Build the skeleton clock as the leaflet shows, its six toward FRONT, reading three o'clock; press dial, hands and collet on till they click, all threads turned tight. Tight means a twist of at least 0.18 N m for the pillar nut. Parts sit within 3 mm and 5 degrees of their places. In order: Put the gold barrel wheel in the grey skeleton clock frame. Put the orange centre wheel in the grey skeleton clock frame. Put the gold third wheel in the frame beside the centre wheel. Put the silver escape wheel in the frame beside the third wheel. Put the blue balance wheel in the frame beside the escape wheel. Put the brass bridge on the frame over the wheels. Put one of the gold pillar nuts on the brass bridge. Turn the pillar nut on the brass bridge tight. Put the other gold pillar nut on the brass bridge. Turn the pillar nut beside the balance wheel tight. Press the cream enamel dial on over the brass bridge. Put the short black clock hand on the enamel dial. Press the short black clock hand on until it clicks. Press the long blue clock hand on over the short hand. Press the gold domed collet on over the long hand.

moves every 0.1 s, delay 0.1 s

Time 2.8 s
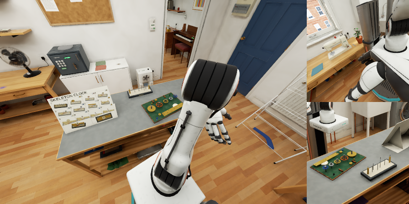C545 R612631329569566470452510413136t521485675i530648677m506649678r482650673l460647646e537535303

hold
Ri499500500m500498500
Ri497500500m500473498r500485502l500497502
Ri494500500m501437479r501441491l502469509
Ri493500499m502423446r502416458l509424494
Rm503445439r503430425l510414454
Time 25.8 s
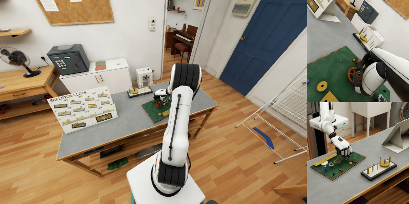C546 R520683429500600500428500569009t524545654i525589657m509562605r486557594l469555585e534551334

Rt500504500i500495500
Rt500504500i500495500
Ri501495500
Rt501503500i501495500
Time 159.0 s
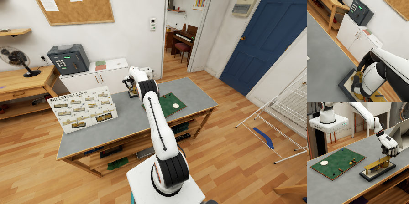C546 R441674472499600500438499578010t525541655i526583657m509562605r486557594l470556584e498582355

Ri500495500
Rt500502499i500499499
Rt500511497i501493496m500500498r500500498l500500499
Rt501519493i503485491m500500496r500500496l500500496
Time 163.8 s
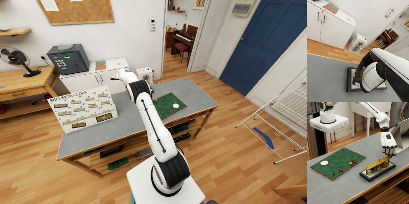C546 R440674471499600500513500599000t527559655i527571655m509564589r486561580l469559572e487581350

Rt497502499i500501500m500499506r500498504l501498504
Rt497503499i500500499m500498509r500497507l501497506
Rt499509495i501494496r500498507l501498506
Rt502524486i504481487m500500501r500500501l501500501
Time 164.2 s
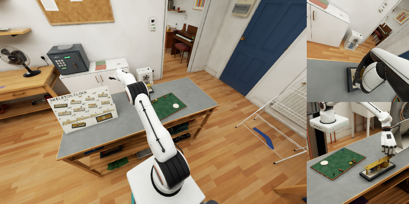C546 R440673471500600500519500598000t526557655i527573656m509562596r486558585l469557577e486582349

Rt503525485i505479486m500501496r500501497l501501497
R502499499500500500500t503524486m500500496
Rt502520488i504483489m500500496r500501496l500501497
Rm500501497l500501498
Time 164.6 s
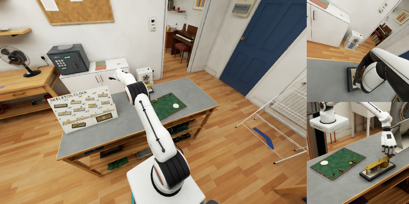C546 R439674471501600500519500598000t525558655i527572656m509562593r486559583l470558575e486582349

R503499500t502520487i504484488r499501498
Rm500501498r499501498l500501499
Rt503520486i505483487
R503498500t502514489i504489490m500500501r500500501l500500501
R503497500t500497497i501505498m500499507r500500505l501498505
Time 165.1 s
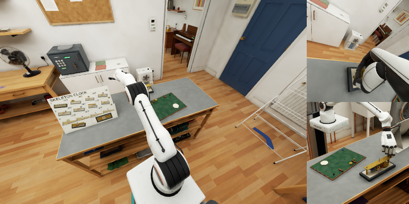C546 R439674471500600500519500598000t525558653i527573654m509564590r485560580l469559573e486582349

Rt499482501i499520502m499499512r501495508l501497509
Rt498478503i498523504m499499507r501497510l500498505
Rt499483503i498520505m500500503l500500502
Rt500494501i499507502m500500506r500501505l500500502
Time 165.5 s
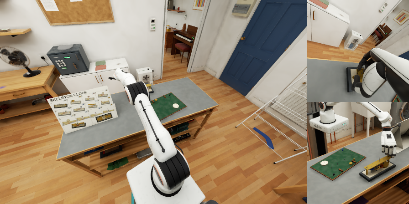C546 R440673471500600500519500598019t524538654i525595657m509562600r487557591l469556580e486582349

Rt500501500i499500500m500500506r499500502
Ri499497499
Rt500502500i500497499l501500502
R501499499t500502500i500497500
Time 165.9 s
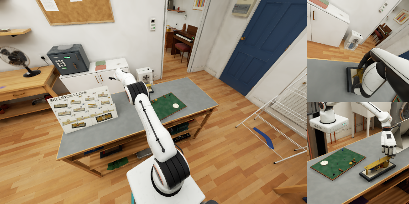C546 R440673471500600500519500598017t524539654i525594657m509562605r486557593l469556583e486582350

hold
Rl501499501
Rt500501500
R503499500500491500500
R505500501500478501500t500501500r500501500
R507499502500472501500
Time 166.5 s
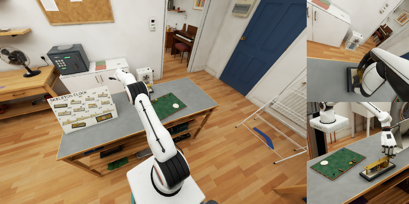C546 R440674471500600500510500600015t524541654i525593657m509562605r486556594l470555584e489580350

R505498501501473501500
R502498500501476501500
R501498500500477501500
R501499501500478501500
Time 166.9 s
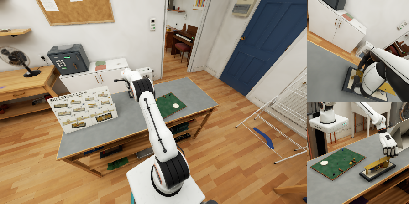C546 R441674472501600500471500596014t524542654i525593657m509562605r486557594l470555584e494578351

R501499501500478502500
R500498500500477502500
R500498500500482502500
R500499500500491502500
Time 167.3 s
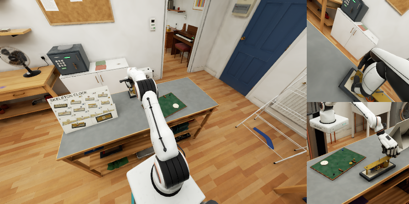C546 R441674472501600500441500581015t525541655i525593657m509562605r486557594l470555584e498581354

hold
Rt499502500
hold
R499499493
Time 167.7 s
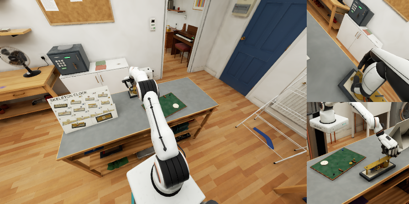C546 R441673472499600500438499578015t525541655i525593657m509562605r486557594l470555584e498582355

R496499480
R497499480
R503498496
R510499510
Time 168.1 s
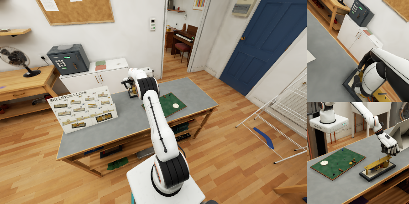C545 R440673467499600501438499578013t524543655i525593657m509562605r486557594l470555584e498576352

R513500513
R515500509
R516498506
R509498509
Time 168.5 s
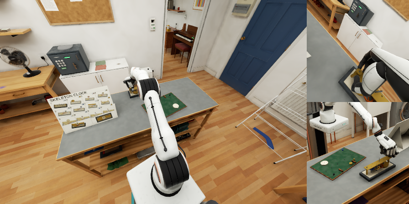C546 R445673472499600500438499578014t524543655i524594657m509562605r486557594l470555584e501579354

R495499517i500497499
R484500520
R485500507i500500499
R487499492t502503499
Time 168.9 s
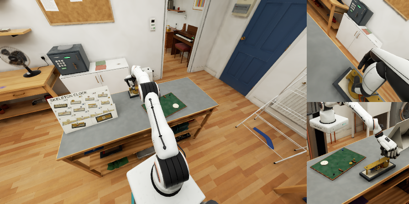C546 R443674478499600500437500578018t521538656i524593657m509562605r486557594l470555584e499590359

R485498485501501500500t505506498
R481499484t508507498
R477498487t511509498i500500501
R475498486t514512497
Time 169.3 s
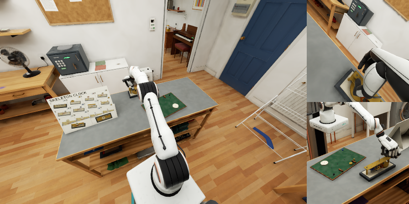C546 R440674475499600500437499578022t514534656i525593656m509562605r486557594l470555584e496586356

R491498481t512516496
R514499476t503506498
R520498487t498498501
R514498503t496495502
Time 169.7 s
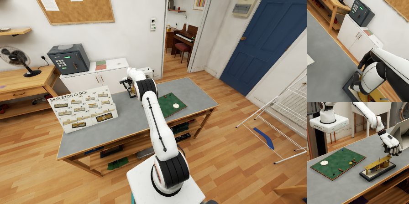C546 R439673467499600501438499579009t529547653i525593657m509562605r486557594l470555584e498576351

R512501512t496496501
R515500511
R517498507t499499500
R514498504
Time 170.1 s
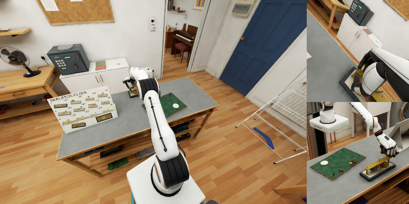C546 R445673471499600500438499578014t525543654i524594657m509562606r486557594l470555584e500579354

R497500502i500498499
R480500500i500496498
R480499498
Ri500499500
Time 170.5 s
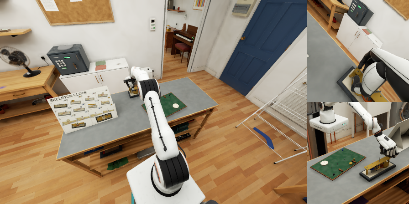C546 R442674472499600500438500578015t524541655i524592656m509562605r486557594l470555584e498582355

Ri500501501
Rt500502499
hold
Rt500503499
Rt500500499i500496500
Rt500500499
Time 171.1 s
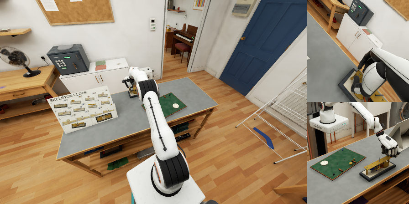C546 R441674472499600500438499579015t524541655i524593657m509562605r486557594l470555584e498582355

Rt499500500
Rt500501500i501496499
Rt500501500i501496499
hold
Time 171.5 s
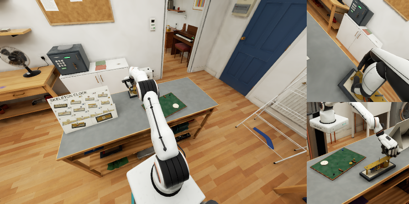C546 R441673472499600500438499579014t524540655i525588657m509562605r486557594l470555584e498582355

Ri500497500
Ri500497500
hold
Ri500497500
Ri500497500
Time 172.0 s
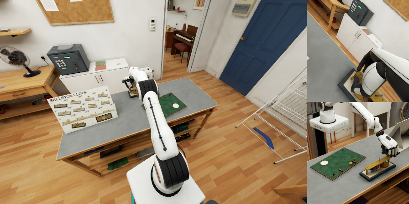C546 R441673472499600500438499579011t524540655i526584657m509562605r486557594l470555584e498582355

Ri500497500
Ri501497500
Ri501497500
Ri500496500
Rt500507499i500498498m500500499
Rt501514496i501492495m500500496r500500496l500501497
Rt502519493i503486491m500499495l501500496
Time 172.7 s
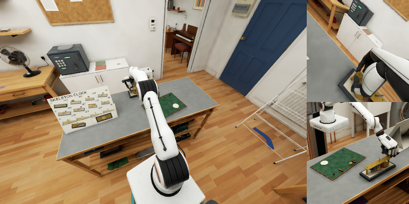C546 R441673472499600500438499579008t524541655i526580657m509562605r486557594l470555584e498582355

Rt502520492i503484491m500500495r500500496l501501496
Rt501519492i503485491m500500495r500500496l501501496
Rt499517492i502486491m500500496r500500496
Rt499515493m500500496r500501496l500501497
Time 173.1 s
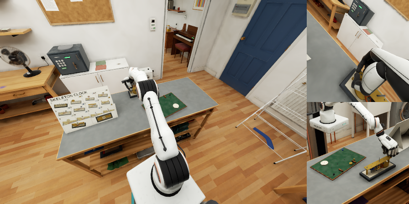C546 R441674471500600500438500579000t528552652i529572653m509562598r486557588l470557579e498581355

Rt500519492i501486493m500500496r500501496l500501497
Rt501519492i502486493m500500496r500501496l500501497
Rt498497503i498505505m500500511r500500509l500498508
Rt498504499i499500501m500500510r500500509l501498508
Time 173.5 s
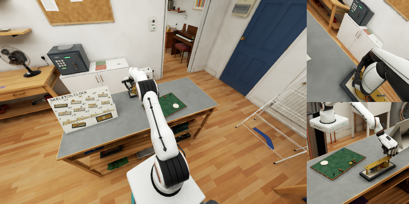C545 R440674471500600500438499579000t527553653i528569653m509562593r486558583l470558575e498581355

Rt500513494i502492495m500501505r499500504l500499504
Rt501523488i503484489m500500495r500500496l501501496
Rr500500496l501501496
Rt501523489i504483490m500500496r500501496l501501497
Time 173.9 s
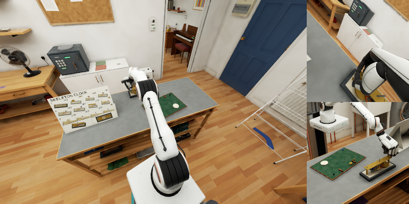C545 R440674471500600500438500579000t527554653i528569653m509562599r486557588l470557580e498581355

Rt501523489i503483489m500500496r500501496l500501497
Rm500500496l500501497
Rt501524488i504482488m500500496r500501496l500501497
Rm500501496r499501496l500501497
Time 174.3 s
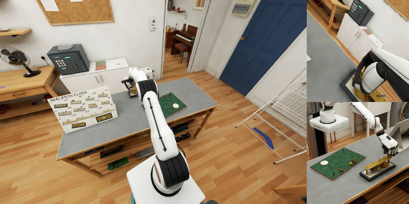C545 R440674471500600500438500579000t527554654i528569654m509561594r486558584l470558576e498581355

Rl500501497
R506497505m500501497r499501497
Rm500502498r500502498
hold
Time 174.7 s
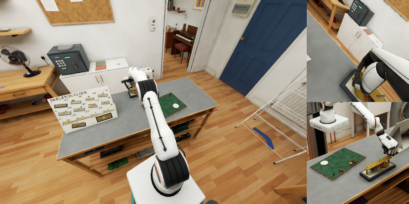C545 R440674471500600500438500579000t527554654i528569654m509563590r486559580l469559573e498581355

Rr500502499
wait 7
R506497505500508500500
R506497504500516500500
R506497504500519501500
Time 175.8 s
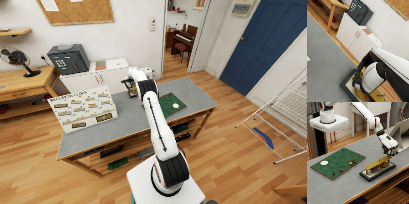C545 R440674472500600500445500583000t527554654i528569654m509564589r486561579l469559573e497580353

R506497503500519500500
R507498503500519500500i504484488
R507498502500519500500
R507498502500520499500
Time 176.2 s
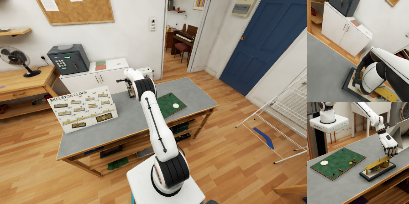C545 R440674472499600500470500595000t526555654i527569654m509564589r486561579l469559573e494577351

R507498501500520499500t502522488i504484489
R507498501501520500500t502522489i504485490
R507498501500520500500
R508498500500520499500t502521489i503485490m500500501r499500500
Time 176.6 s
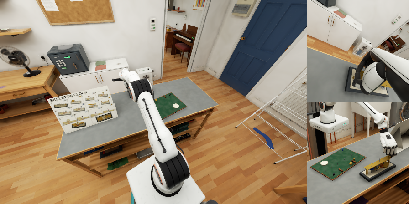C546 R440673471499600500499500600000t526555654i527570655m509564589r486561579l469559573e489579349

R508499500500518499500t502520489i503485490r500500501
R509501500500511500500m500499501
R508503500t502521489
Rt502523488i503483489
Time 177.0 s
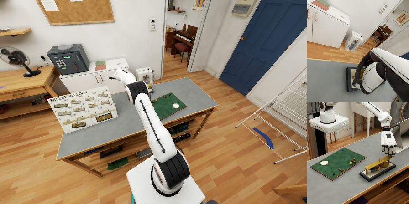C546 R440672472499600501519499598000t526556654i528570655m509564590r486561580l469559573e487581349

R501499500500500500500t502522487i503484488m500500499r499500499
Rt502521488i503485489
Rt502520488r500500499
Rt502520487i504485488l500501500
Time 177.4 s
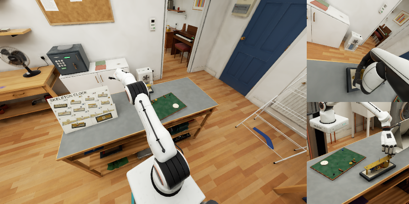C546 R439672472499600501518499598000t525556654i527570654m509564589r486561580l469559573e486581349

Rt502519488i504486489
Rt502518488i504487489
R503499499t501512491i502492492m500500502r500500501l500499501
R503498499t499497497i500507499m500497505r500496504l501498505
Rt498483502i498522504m500496510r500497508l501498507
Rt498479503i497525505m500500509r500498507l501497509
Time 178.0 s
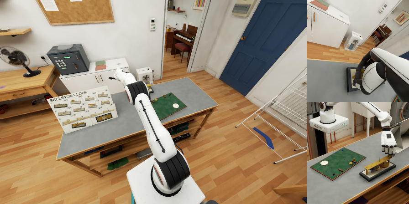C546 R440672472499600501518499598000t525555650i528574651m510562593r486558582l469558575e486581349

Rt499485504i497520505m499500509r500499505
Rt500495501i498507501m499502507r500500503l501498504
Rt500501500i499499500r500500503l501500502
Ri500496500m500501502r500500503l501500502
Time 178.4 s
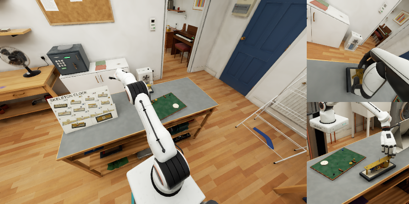C546 R440672472499600501519499598020t524538654i524597657m509562604r486557590l469555583e486581349

Rt501502500r500500503
Ri500498500r500500503
Rt500502500
hold
hold
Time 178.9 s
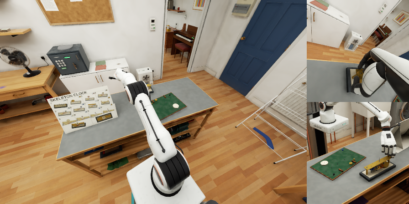C546 R440672472499600501519499598016t524540654i524594657m509562605r486557594l470555585e486581349

R503500499500491500500
R505503499499478500500t500501501
R506503500499472500500
R504502501500473500500
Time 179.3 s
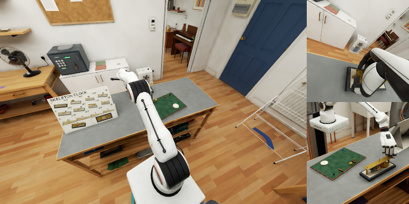C546 R441674471500600500492500600015t524541655i524594657m509562605r486557594l470555585e491578350

R502498501500477501500
R502498500500478501500
R501499500500478501500
R501500500500477501500
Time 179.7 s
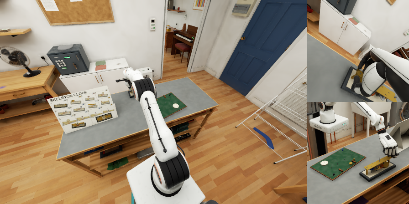C546 R441674472501600500459501591015t524541655i524594657m509562605r486557594l470555585e495578352

R500499500500477502500t500501500
R501498500500483502500
R500498500500492502500
hold
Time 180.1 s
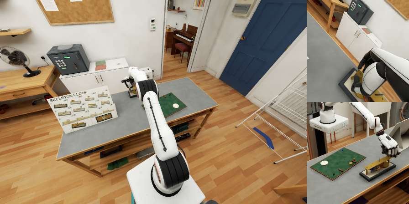C546 R441673472500600501438500578014t524542655i524594657m509562605r486557594l470555585e498582355

hold
R501500499
Rt500500499
hold
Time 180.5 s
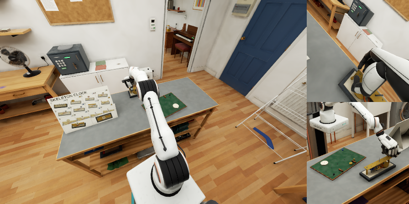C546 R441673472499600500438499578014t524542655i524594657m509562605r486557594l470555585e498582355

R501500499
hold
hold
hold
R503499512
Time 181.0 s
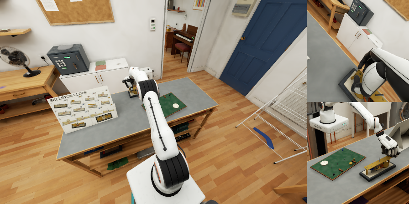C546 R441674472499600500438499578014t524542654i524594657m509562605r486557594l470555585e498582355

R505499522
R503499513500500500500
R495499497t499510499
R489499490t498512498
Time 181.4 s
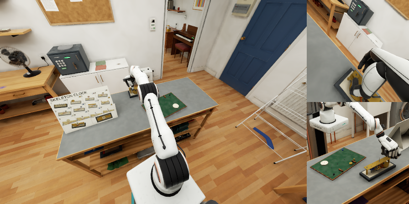C546 R442674476499600500438500578022t523534656i524594657m509562605r486557594l470555585e498588358

R485499488t501513498
R481499490t503514497
R481498491t505514497
R498499484t503510497
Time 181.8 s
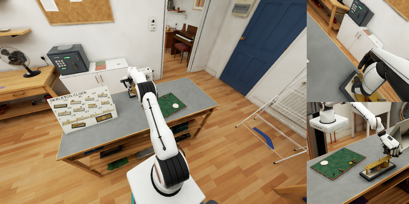C546 R435674472499600500438500578009t524547654i524594657m509562605r486557594l470555585e496585355

R516498476t501499500
R520497487t500494501
R514498504t499493502
R511501512
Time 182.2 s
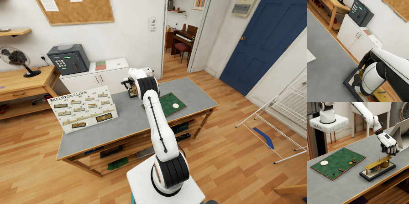C545 R441674468499600501438499578012t525544654i524594657m509562605r486557594l470555585e498577352

R514500511
R516498507
R517499507i500497499
R504500513i501495499
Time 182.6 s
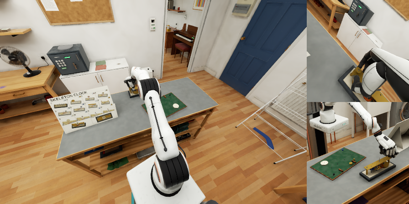C546 R447673472499600500438500578016t524542655i524597658m509562605r486557594l470555585e501580355

R490500520i501493498
R483499514i500497500
R487499498i499500500
R487498488t502504499i500501500
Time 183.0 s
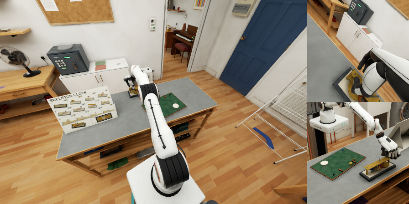C546 R443674477500600499438500578017t521538656i524591657m509562605r486557594l470555585e498589358

R484499485t504505499i500501500
R480499486t507507498
R476499488t510509497
R489499494t508511497
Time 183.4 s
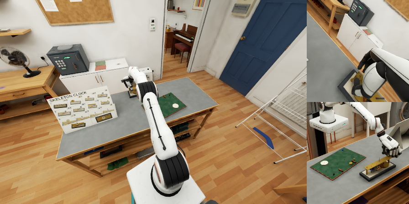C546 R436674473499600500438499578013t525542654i525592657m509562605r486557594l470555585e496585356

R514499497t502503499
R524497499t498498501
R515498499
Rt497497501
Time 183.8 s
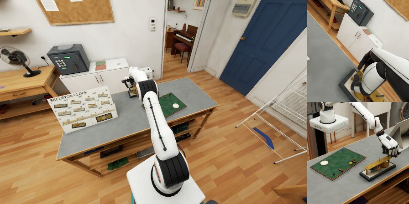C546 R441673472499600500438499578012t526543654i525592657m509562605r486557594l470555585e498582355

hold
hold
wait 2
R500498499
hold
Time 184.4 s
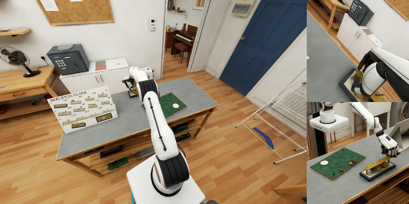C546 R441674472499600500438500578014t524542655i525592657m509562605r486557594l470555585e498582355

R500498499
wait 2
Rt500504500i500498500
Rt500506500i500496500
Rt500501500
